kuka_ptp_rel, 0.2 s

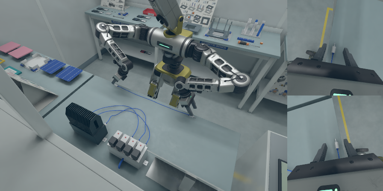R joints 107 32 -126 121 -98 95 168, 364 -240 64, 8 -57 -82, -99 -14 0, 54. L joints 87 68 -105 137 -110 110 168, 277 340 63, -7 53 -85, 99 13 0, 54. Torso joints 407. Base. Camera 939 490 848, -53 -43 -73, -62 78 -1

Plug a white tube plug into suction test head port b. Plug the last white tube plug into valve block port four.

R: PTP_REL {A1 -1.04, A2 -0.48, A3 -0.40, A4 -0.55, A5 -0.88, A6 -0.52, A7 0.32}
R: GRIP(45.2)
L: PTP_REL {A1 -1.04, A2 -0.47, A3 -0.56, A4 -0.63, A5 -1.12, A6 -0.80, A7 0.35}
L: GRIP(45.2)
